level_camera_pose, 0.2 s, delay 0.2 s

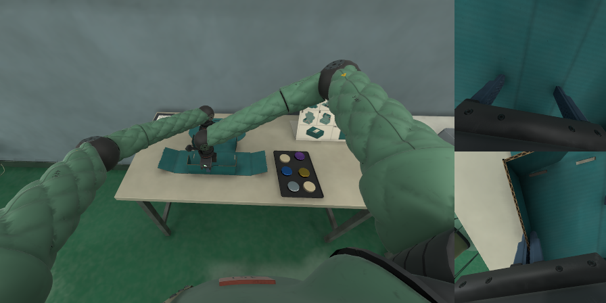R -93 723 522, 0 100 2, 4 -2 100, 3. L -110 759 742, 0 100 0, -4 0 -100, 95. Base. Head -12 48. Camera 1553, 0 75 66, 100 0 0
R477681380500600502504498600003 L472690435500600500496500400095 B500500500 E500500

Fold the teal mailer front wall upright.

R477682380500600500504500600000 L470687434500600500496500400094
